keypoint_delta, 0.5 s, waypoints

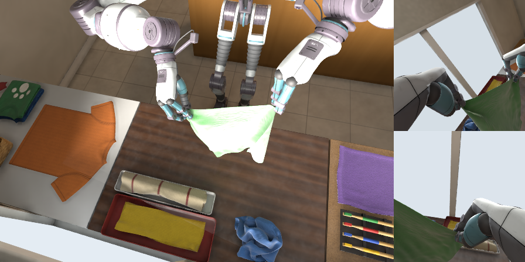R -77 675 400, 38 88 -28, -39 -12 -91, 0, tips 20 50 153, 32 61 154, 6 61 154. L 168 527 338, -17 96 -24, 61 29 73, 0, tips 14 -57 150, 30 -55 152, 7 -67 157. Base. Camera 1812, -6 89 45, 100 7 0

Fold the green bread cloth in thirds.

R494472525450521529450520519t505530487i497480490m501489494 L496552526504504512496503506t510477490i498514493m500516492 B500500500
